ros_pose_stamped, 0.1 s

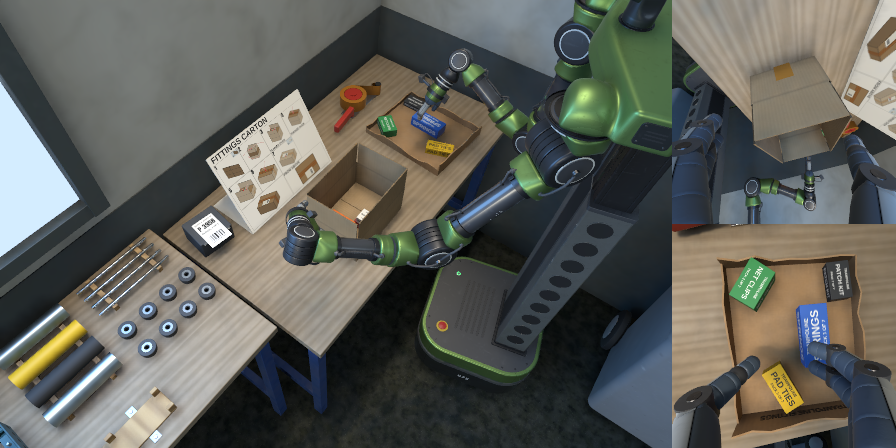R 463 -317 150, 22 -18 -96, -33 -94 10, 52, tips 0 -35 145, 12 34 147, -12 34 147. L 586 355 251, -13 -62 -78, 84 -49 25, 126, tips 0 75 146, 12 -74 147, -12 -74 146. Base. Camera 246 1070 1368, 22 -54 -82, -92 -39 1
right_pose: {position: {x: 0.4628, y: -0.3168, z: 0.1503}, orientation: {x: 0.977, y: -0.161, z: 0.124, w: 0.070}}
right_gripper: {position: 0.0518}
right_thumb: {thumb_x: 0.0000, thumb_y: -0.0348, thumb_z: 0.1453}
right_index: {index_x: 0.0115, index_y: 0.0341, index_z: 0.1469}
right_middle: {middle_x: -0.0115, middle_y: 0.0341, middle_z: 0.1468}
left_pose: {position: {x: 0.5862, y: 0.3553, z: 0.2511}, orientation: {x: 0.836, y: 0.435, z: -0.211, w: 0.259}}
left_gripper: {position: 0.1261}
left_thumb: {thumb_x: 0.0000, thumb_y: 0.0752, thumb_z: 0.1456}
left_index: {index_x: 0.0115, index_y: -0.0741, index_z: 0.1465}
left_middle: {middle_x: -0.0115, middle_y: -0.0741, middle_z: 0.1464}
base: {forward: 0.0000, left: 0.0000, turn_left: 0.000}

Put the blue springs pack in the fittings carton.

right_pose: {position: {x: 0.4563, y: -0.3782, z: 0.1170}, orientation: {x: 0.973, y: -0.165, z: 0.142, w: 0.075}}
right_gripper: {position: 0.0521}
right_thumb: {thumb_x: 0.0000, thumb_y: -0.0351, thumb_z: 0.1453}
right_index: {index_x: 0.0115, index_y: 0.0338, index_z: 0.1469}
right_middle: {middle_x: -0.0115, middle_y: 0.0338, middle_z: 0.1469}
left_pose: {position: {x: 0.5863, y: 0.3555, z: 0.2509}, orientation: {x: 0.836, y: 0.435, z: -0.211, w: 0.259}}
left_index: {index_x: 0.0115, index_y: -0.0740, index_z: 0.1466}
left_middle: {middle_x: -0.0115, middle_y: -0.0740, middle_z: 0.1464}
base: {forward: -0.0001, left: 0.0002, turn_left: 0.000}
